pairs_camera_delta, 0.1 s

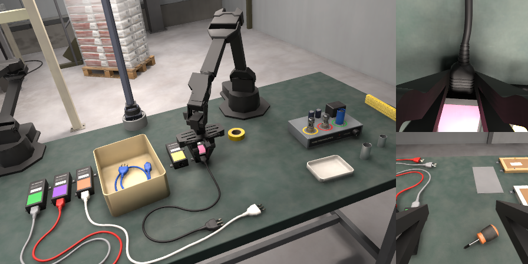R -674 47 870, 29 85 -44, -95 20 -23, 66. L 17 85 989, 9 81 57, -94 26 -22, 22. Camera 1477, -11 -84 -53

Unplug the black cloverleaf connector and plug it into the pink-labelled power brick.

R: position x=+0 y=+0 z=+0 rotation rx=-0.1 ry=+0.1 rz=-0.1 | L: position x=+0 y=+0 z=+0 rotation rx=+0.3 ry=+1.6 rz=+1.1 grip=-10
